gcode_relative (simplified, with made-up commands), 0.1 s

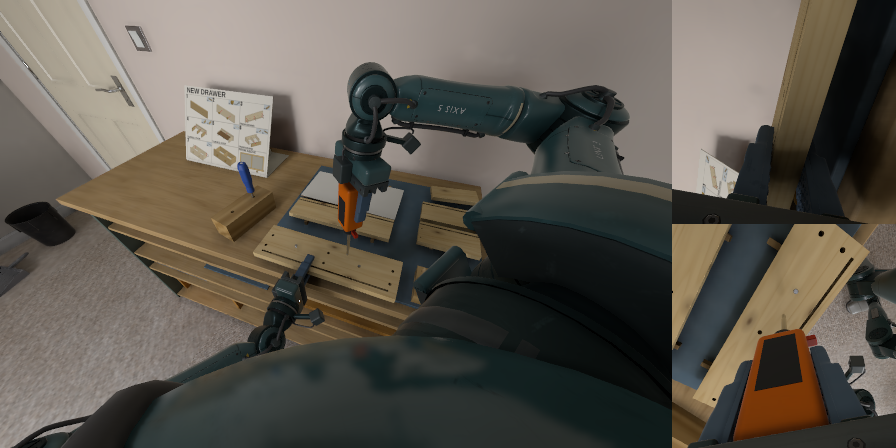R 331 -300 240, 2 6 -100, -97 25 -1, 42. L 401 -221 44, 49 -87 0, 0 0 -100, 18. Base. Head -40 46. Camera 90 -52 548, 53 -45 -72, -64 -77 0

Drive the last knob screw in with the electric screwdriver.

T1 G91 G1 X18.7 Y9.5 Z0.9 A0.0 B0.0 C0.0 S31.9
T2 G91 G1 X0.0 Y0.0 Z0.0 A0.0 B0.0 C0.0 S0.5
